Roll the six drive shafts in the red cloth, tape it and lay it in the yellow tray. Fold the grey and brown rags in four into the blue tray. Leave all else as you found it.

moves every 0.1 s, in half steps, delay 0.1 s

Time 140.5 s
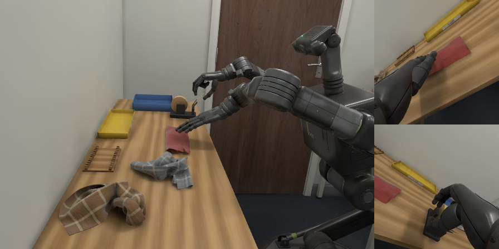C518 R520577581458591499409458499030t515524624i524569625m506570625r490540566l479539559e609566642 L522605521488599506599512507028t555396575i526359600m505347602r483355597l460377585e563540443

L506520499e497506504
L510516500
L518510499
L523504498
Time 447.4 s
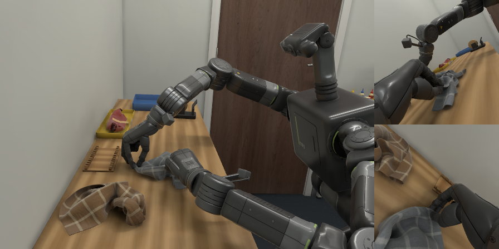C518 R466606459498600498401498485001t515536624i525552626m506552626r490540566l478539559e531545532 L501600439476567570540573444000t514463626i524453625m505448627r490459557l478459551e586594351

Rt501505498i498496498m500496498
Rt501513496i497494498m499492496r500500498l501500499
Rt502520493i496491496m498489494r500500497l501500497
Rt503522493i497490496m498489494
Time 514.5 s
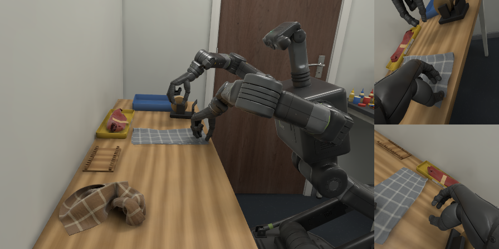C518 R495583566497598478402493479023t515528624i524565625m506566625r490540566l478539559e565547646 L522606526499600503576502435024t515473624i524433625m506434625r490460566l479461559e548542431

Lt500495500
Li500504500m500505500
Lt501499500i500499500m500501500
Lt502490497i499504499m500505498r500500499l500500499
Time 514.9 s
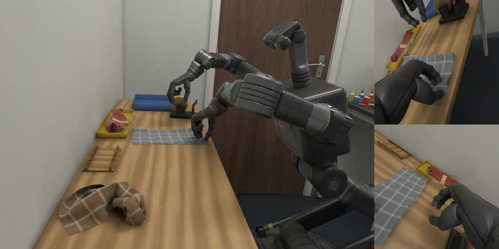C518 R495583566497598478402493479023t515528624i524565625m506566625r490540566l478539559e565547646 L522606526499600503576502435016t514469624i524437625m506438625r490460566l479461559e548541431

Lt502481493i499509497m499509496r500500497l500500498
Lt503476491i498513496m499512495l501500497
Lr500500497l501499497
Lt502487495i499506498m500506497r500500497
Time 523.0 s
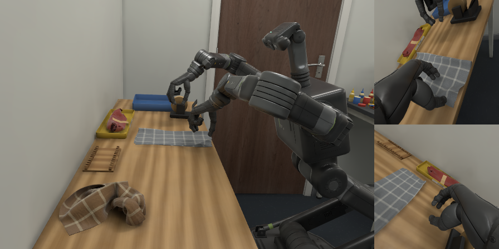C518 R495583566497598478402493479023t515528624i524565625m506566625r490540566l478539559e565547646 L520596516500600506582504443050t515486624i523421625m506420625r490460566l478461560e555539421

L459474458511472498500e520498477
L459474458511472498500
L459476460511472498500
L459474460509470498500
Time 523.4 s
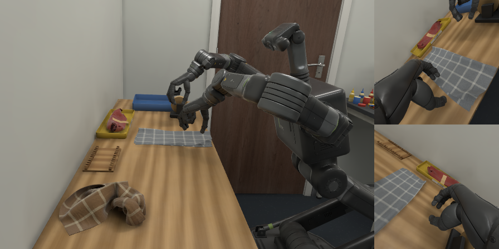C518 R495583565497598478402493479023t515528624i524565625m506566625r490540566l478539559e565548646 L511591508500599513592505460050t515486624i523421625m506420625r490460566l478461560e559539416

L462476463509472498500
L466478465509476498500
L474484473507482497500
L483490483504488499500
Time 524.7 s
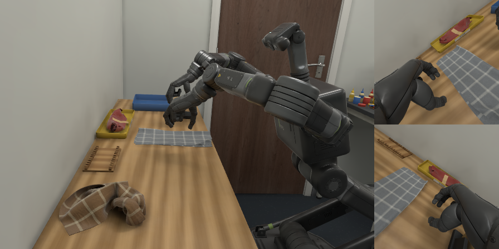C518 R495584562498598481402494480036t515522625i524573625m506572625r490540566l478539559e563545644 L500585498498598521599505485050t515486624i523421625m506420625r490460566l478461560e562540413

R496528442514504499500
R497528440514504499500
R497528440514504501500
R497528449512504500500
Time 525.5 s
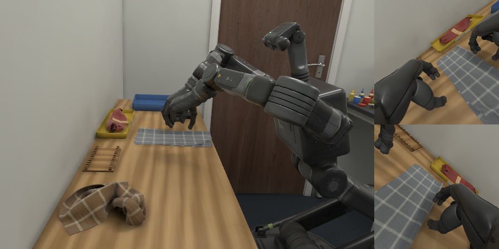C518 R494596542498600498401498484043t515518624i524576625m507576625r490540566l478539559e545536622 L500585498498598521599505485050t515486624i523421625m506420625r490460566l478461560e562539413

R500520490e488506488
R500520490
R500516490
R499512494
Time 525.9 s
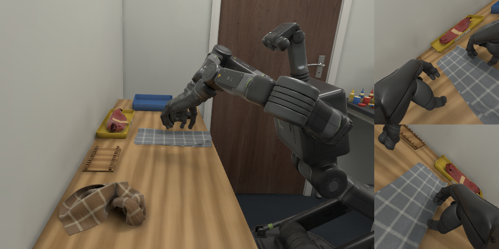C518 R493601540498600498401498484043t515518624i524576625m507576625r490540566l478539559e542537619 L500585498498598521599505485050t515486624i523421625m506420625r490460566l478461560e562539413

R501506496
R502502498
R502500500
hold
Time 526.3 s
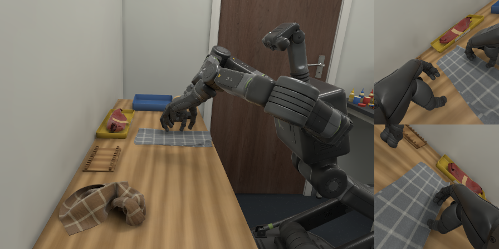C518 R493603539498600498401498484043t515518624i524576625m507576625r490540566l478539559e541538618 L500585498498598521599505485050t515486624i523421625m506420625r490460566l478461560e562540413

hold
R502498500
hold
hold
R502498502
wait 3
R502500500
R502504500
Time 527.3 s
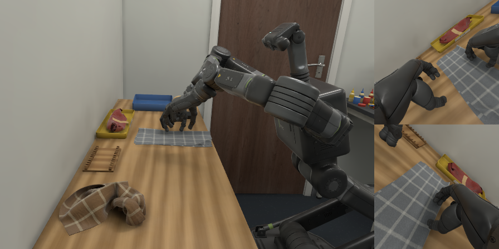C518 R493603539498600498401498484043t515518624i524576625m507576625r490540566l478539559e541539618 L500585498498598521599505485050t515486624i523421625m506420625r490460566l478461560e562540413

R502510500
R502512500
R502510498
R502506500
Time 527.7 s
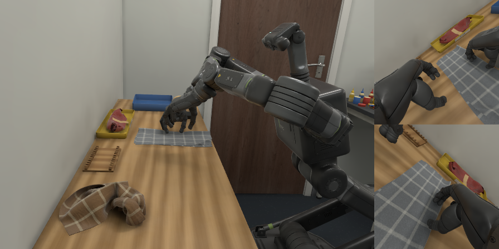C518 R493606539498600498401498484043t515518624i524576625m506576625r490540566l478539559e540540618 L500585498498598521599505485050t515486624i523421625m506420625r490460566l478461560e562540413

R502506500
hold
Rt501499500
hold
Rt501503500i500497500m500497500
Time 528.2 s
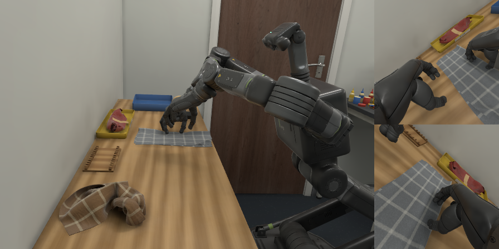C518 R493606539499600498401498484044t514517624i524576625m506576625r490540566l478539559e540540618 L500585498498598521599505485050t515486624i523421625m506420625r490460566l478461560e562540413

Rt501509500i500491500m500491500
Rt501512500i500488500m500488500
Ri500487500m500488500
Rt500511500i500494500m500495500
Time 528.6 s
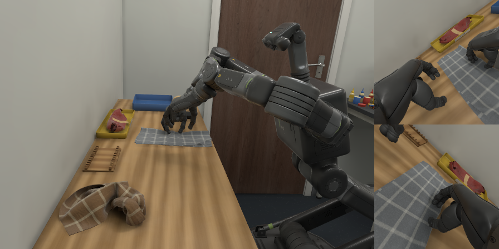C518 R493606539499600498401498484027t515524624i524567626m506566625r490540566l478539559e540540618 L500585498498598521599505485050t515486624i523421625m506420625r490460566l478461560e562540413

Rt500506500i500497500m500498500
Rt501509498i499494498m500495498r500500499l501500499
Rt502518494i498488496m499488496r500500497l501500498
Rt503525490i498484495m499485494l501500497
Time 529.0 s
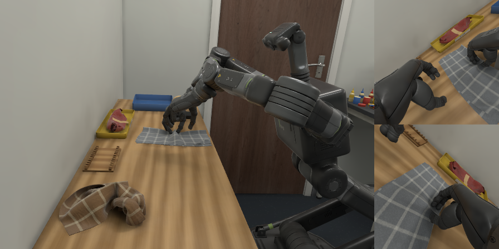C518 R493606539498600498401498484011t515534623i523560625m506560624r490540566l479539559e540540618 L500585498498598521599505485050t515486624i523421625m506420625r490460566l478461560e562540413

Rr500500497
Rt502517493r500500497l501500497
Rt501515494i498491497m500492497r500500497
Rt500511496i498493498m500493498r500500497l500501498
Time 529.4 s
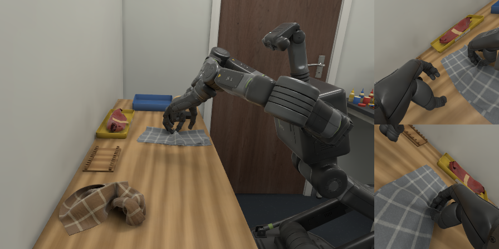C518 R493606539498600498401498484002t517539622i524555624m506556623r490540562l479539555e540540618 L500585498498598521599505485050t515486624i523421625m506420625r490460566l478461560e562540413

Rt500507498i499494499m500494499r500500497l500500498
Rt499504499i499496499m499496499l500500498
Rt499503500m499497499r500501498l500501498
Rt499502500i500498499
Rt499500500i500499500m500499500r500502500l500502500
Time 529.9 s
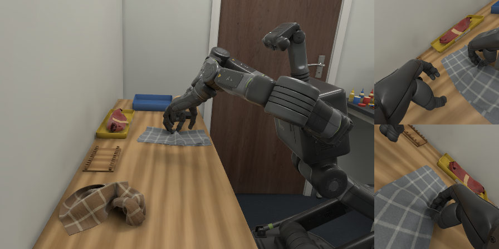C518 R493606539498600498401498484003t517537623i523555625m506555624r490540558l479540552e540540618 L500585498498598521599505485050t515486624i523421625m506420625r490460566l478461560e562540413

Rt499499500r500501501l500500502
Ri500499500r500500502l500500503
Rt499498501r500500503l500499503
Rt499501500i500499500r500500503l500499503
Rt500509497i499495498m500495498l501499501
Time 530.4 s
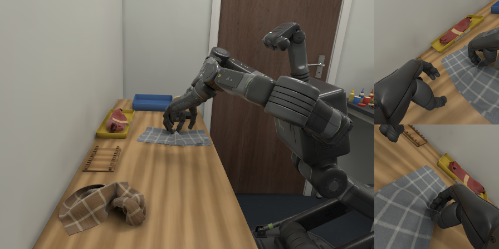C518 R493606539498600498401498484004t516536623i524555625m506555625r490541560l478540555e540540618 L500585498498598521599505485050t515486624i523421625m506420625r490460566l478461560e562540413

Rt501518493i498490496m499491495r499500499l501500499
Rt502524490i497487495m499488494r499500497l501501498
Rl500501498
R502502502r500501497l500501498
Rt502524490m499487494l500501498
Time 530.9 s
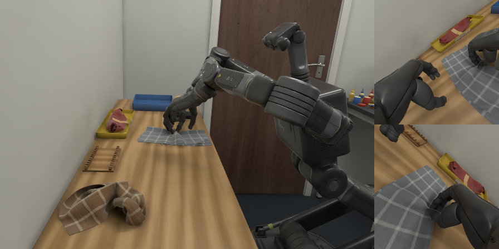C518 R493606539498600498401498484002t517537623i523554625m506554624r490541559l479540554e540540618 L500585498498598521599505485050t515486624i523421625m506420625r490460566l478461560e562540413

Rt502525489i497486494r500501498l500501498
Rr500501498l500501498
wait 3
R504500503
R504496503
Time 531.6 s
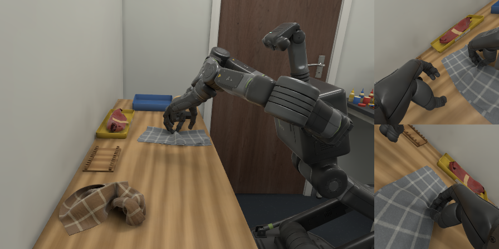C518 R493606539498600498401498484001t517537623i523554625m506553625r490543556l478542551e540540618 L500585498498598521599505485050t515486624i523421625m506420625r490460566l478461560e562540413

R502490500
R502486500
R502482500m499487493
R502482500
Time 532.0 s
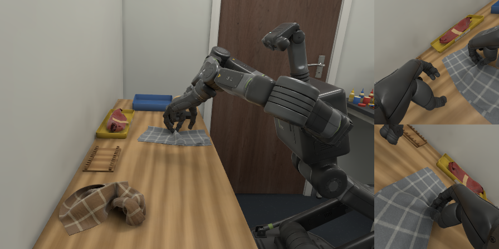C518 R493604539498600498401498484001t517537623i523554625m505553625r490543556l478542551e541539618 L500585498498598521599505485050t515486624i523421625m506420625r490460566l478461560e562540413

R502484500
R502488500m504489494
hold
hold
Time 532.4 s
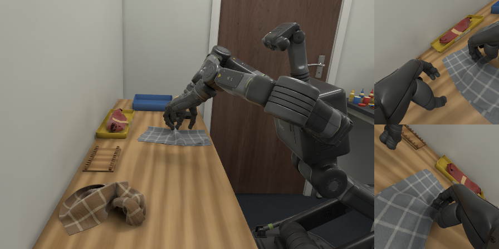C518 R493602539498600498401498484001t517537623i523554626m505552624r490543556l478542551e541538619 L500585498498598521599505485050t515486624i523421625m506420625r490460566l478461560e562539413

Rt501526489i498485494
Ri497484494
hold
Rt500527488m497487493
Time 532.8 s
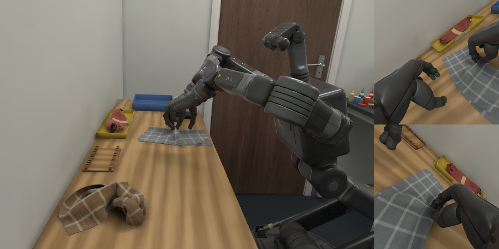C518 R493602539498600498401498484001t518537624i523554626m508552625r490543556l478542551e541538619 L500585498498598521599505485050t515486624i523421625m506420625r490460566l478461560e562540413

Ri498484493
hold
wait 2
Rt500528488
Li500499500
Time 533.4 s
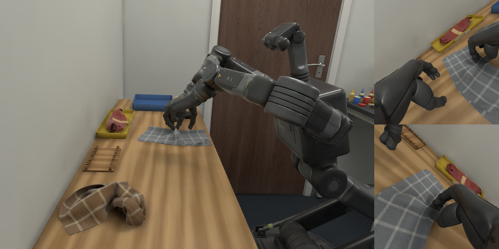C518 R493602539498600498401498484001t518537624i524553626m509552625r490543556l478542551e541538619 L500585498498598521599505485050t515486624i523421625m506420625r490460566l478461560e562540413

R502498500498500502500 L502498502t500501500m500499500
R502498500494498501500i496484493m496486493 L499500506498498500500
R502498502486494497500 L496504509
R499498504480492496500 L495508515496498499500
R499498506474490497500t499529488 L493512517494496499500
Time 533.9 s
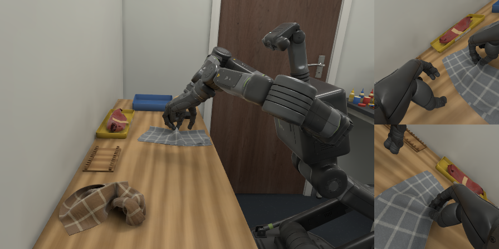C518 R493602539499600491402498482001t519536624i527552626m509552626r490543556l478542551e542540621 L499586499498598521599505486051t515486624i523420625m506420625r490460566l478461560e561539414

R501498506472490497500t499530487m496485492 L492514519494496501500
R501500506472490495500i492486494 L492516523494496501500e478492533
R501500504474490495500 L491520525492496501500e477488536
R500500502476488496500i493484493 L491524525492494501500
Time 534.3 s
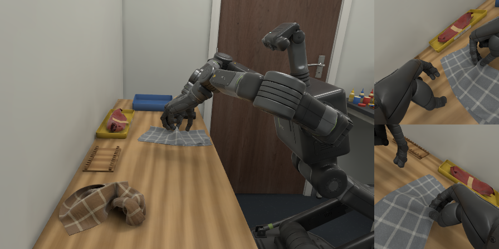C518 R493602539504596473403497476001t518537624i525554626m505551626r490543556l478542551e546546630 L497590503498599516599504488052t515486624i523420625m506420625r490460566l478461560e557538419

R500500502478488496500 L493528525492494501500
R502502502482490497500 L495530526492494501500
R502500502484492497500i499482492 L496530524492496501500
R502500500488494498500 L496526520492496501500
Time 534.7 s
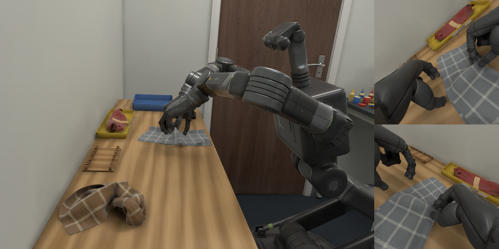C518 R493602539509591460405495469000t516537624i520554626m504550625r490543556l478542551e549552636 L495596509498600510600503492052t515486624i523420625m506420625r490460566l478461560e552537427

R502500500492498499500 L499526514494496501500
L500522510496498501500
L501520506496498499500
L501514504
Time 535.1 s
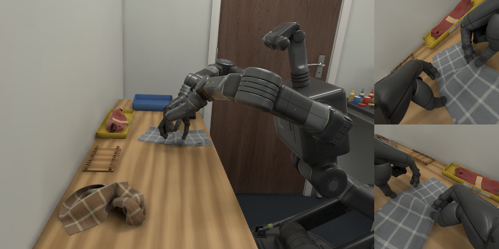C518 R493602539510589456406495467000t516537624i521554626m504550625r490543556l478542551e550554637 L494602511497600505600503494052t515486624i523420625m506420625r490460566l478461560e548538433

L502510502
L502504500
L502500500498500500500
hold
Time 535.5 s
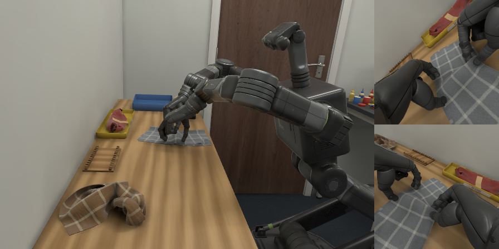C518 R493602539510589456406495467000t516537624i521554626m504550625r490543556l478542551e550554637 L494604512498600504600502495052t515486624i523420625m506420625r490460566l478461560e547539435

L502498498
hold
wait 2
R503498496
hold
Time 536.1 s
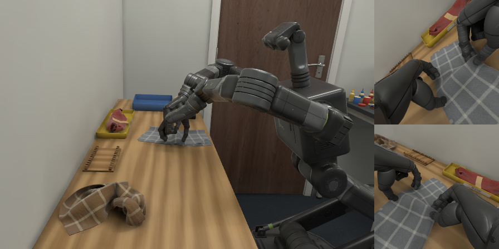C518 R493602539510589456406495467000t516537624i521554626m504550625r490543556l478542551e550554637 L494604512498600503600502495052t515486624i523420625m506420625r490460566l478461560e546539435

hold
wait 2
L502502498
L502504498
R500498498 L502508498e495502503
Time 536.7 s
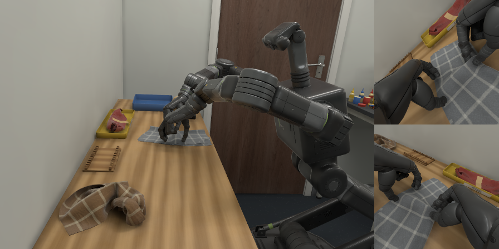C518 R493602539510589456406495467000t516537624i521554626m504550625r490543556l478542551e550554637 L494604512498600503600502495052t515486624i523420625m506420625r490460566l478461560e546539435

L502510500e497502504
L502510500e498504502
R502496498500498500500 L502508498e498504498
R502498498
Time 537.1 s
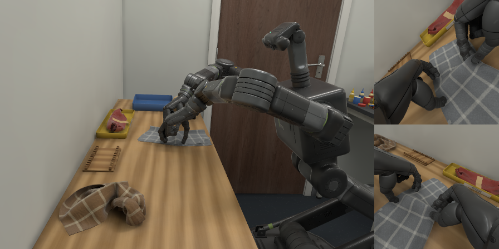C518 R493602539510589456406495467000t516537624i521554626m504550625r490543556l478542551e550554637 L494606512498600503600502495052t514486624i523420625m506420625r490460566l478461560e546539436

hold
hold
hold
Lt501497500i500503500m500503500
Lt501492500i500508500m500508500
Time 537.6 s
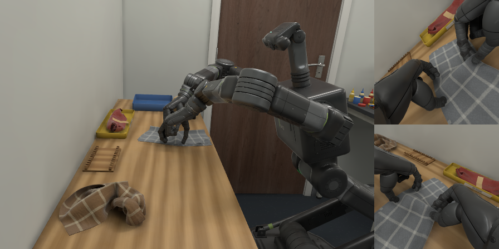C518 R493603539511589456406495466000t516537624i521554626m504550625r490543556l478542551e550554637 L494606512498600503600502495052t514487624i523420625m506420625r490460566l478461560e546539436

Lt501488500i500512500m500512500
Li500512500m500512500
Lt500489500i500513500m500512500
Lt500490500i500506500m500507500
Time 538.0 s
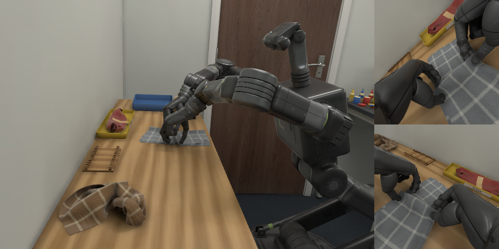C518 R493602539511589456406495466000t516537624i521554626m504550625r490543556l478542551e550554637 L494606512498600503600502495031t515478624i523433626m506432625r490460566l478461560e546539436

Lt500490500i500506500m500505500
Lt501497499i500504499m500502499
Lt502487496i499510497m500509497r500500497l501500498
Lt503477492i498514495m499514495
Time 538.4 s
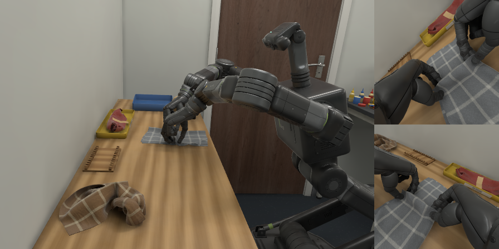C518 R493602539511589456406495466000t516537624i521554626m504550625r490543556l478542551e550554637 L494606512498600503600502495017t514471624i524441625m506438625r490460566l478461560e546539436

Lt503475491i498514495m499514495l501500497
Lr500500497
Lt502483493l500500498
Lt502485495i498509497m500507498r500500497l500500498
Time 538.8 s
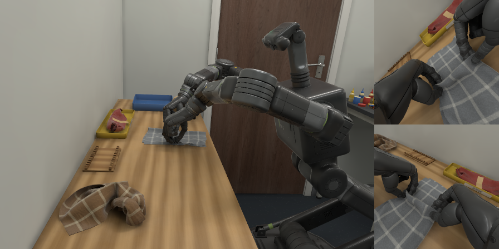C518 R493602539511589456406495466000t516537624i521554626m504550625r490543556l478542551e550554637 L494606512498600503600502495001t516463622i524446624m506446623r491460563l479460557e546539436

Lt501489497i498508498m500506499r500500497l500500498
Lt501492498i499507498m500504499l501499498
Lt500495499i499506499m500503499r500500497l500499498
Lt500497500i499504499m500502500l500499498
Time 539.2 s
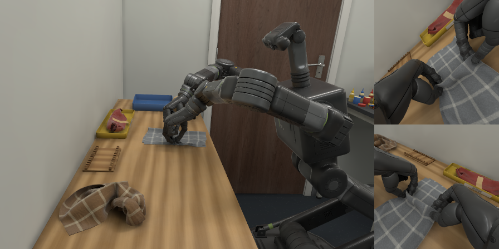C518 R493602539511589456406495466000t516537624i521554626m504550625r490543556l478542551e550554637 L494606512498600503600502495002t516463623i524447625m506446624r491460560l479460554e546539436

Lt500499500m500501500r499499498
Lt500500501i500502499r499498500
L502506498500500500500i500502500m500501501r499498501l500500501
Lt500501501m500500501r500500503l500501502
Lr500501503l500501503
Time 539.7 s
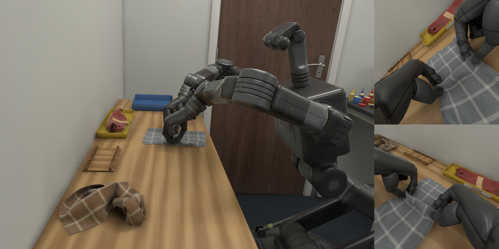C518 R493602539511589456406495466000t516537624i521554626m504550625r490543556l478542551e550554637 L494606512498600503600503495002t516464623i524447625m506446624r490458558l479459553e546539436

Lm500501500r500501503l501501503
Lr500500503
Lt500499500i499503499l501500502
L503506496t501490497i498507498m499505498r500500501l500500501
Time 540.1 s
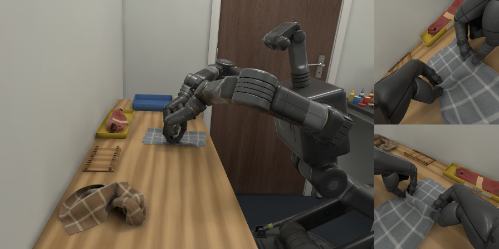C518 R493602539511589456406495466000t516537624i521554626m504550625r490543556l478542551e550554637 L494606512497600504600503495002t515464624i524447626m506447625r490459562l479460556e546539436

Lt502481493i497512496m499510496r500500498l500499499
Lt503474489i496515494m499513494l500500498
Li496515493m499513493r500500497l501499498
L503506496t503473488i496515493r500500497l501499498
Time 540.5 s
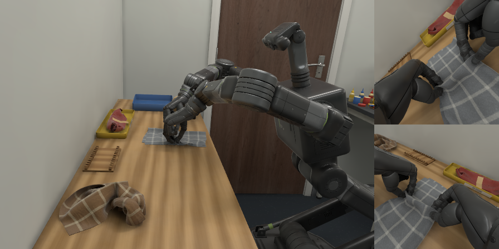C518 R493602539511589456406495466000t517537624i521554626m504550625r490543556l478542551e550554637 L494606512497600504600503495001t515464624i523449626m506449625r490459561l479460556e546539436

Li498516493l500499498
Li500517493r500499497l500500498
L503506496l500500498
Lm498512494r500499498l500499498
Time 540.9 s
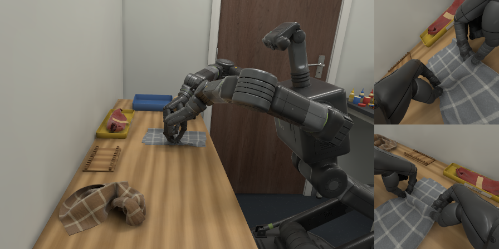C518 R493602539511589456406495466000t516537624i521554626m504550625r490543556l478542551e550554637 L494606512498600504600503495000t515464624i519448626m507449624r490459558l479459553e546539436

Lt502472488
Lm499513494r500499499
Li492514494
hold
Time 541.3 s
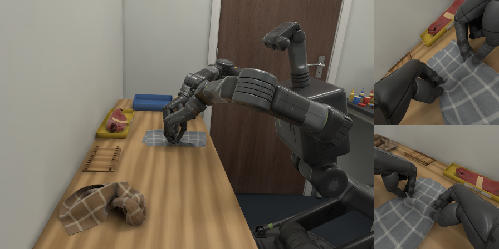C518 R493602539511589456406495466000t516537624i521554626m504550625r490543556l478542551e550554637 L494606512497600504600503495000t516464624i527451625m502451624r490458556l478458551e546539436

Lt502471488
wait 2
L503504496
L503500496
L502494498
L502488498
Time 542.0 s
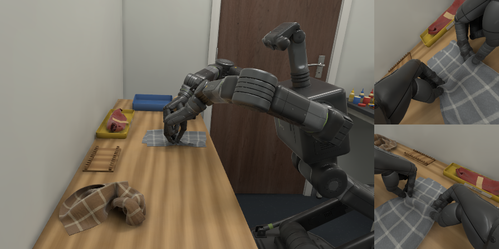C518 R493602539511589456406495466000t516537624i521554626m504550625r490543556l478542551e550554637 L494605512498600503600503495000t516465624i527451625m502452624r490457556l478458551e546539436

L502484498
L503482496
L502486498t502471487m502510494
L502490498
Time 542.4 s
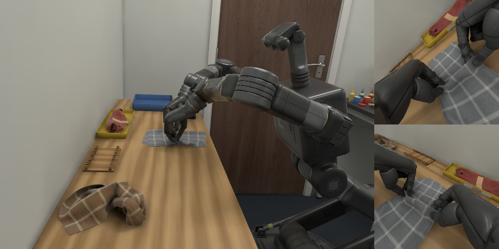C518 R493602539511589456406495466000t516537624i521554626m504550625r490543556l478542551e550554637 L494603512498600503600502495000t516463624i527451625m503453624r490457556l478458551e547538435

L502494498
Li492514494m499511494
Lt502471487
hold
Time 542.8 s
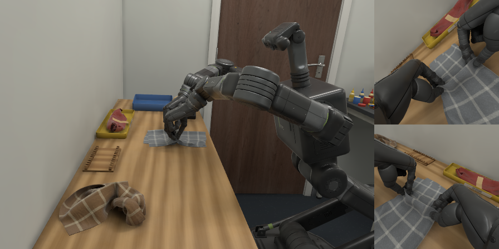C518 R493602539511589456406495466000t517537624i521554626m504550625r490543556l478542551e550554637 L494602512498600503600502495000t517463624i527451625m506453624r490457556l478458551e547538435

hold
R502494498502502500500 L502496498502500500500
R502490498 L502492498504500501500
R502486498506502501500e497484493 L502486498506502501500
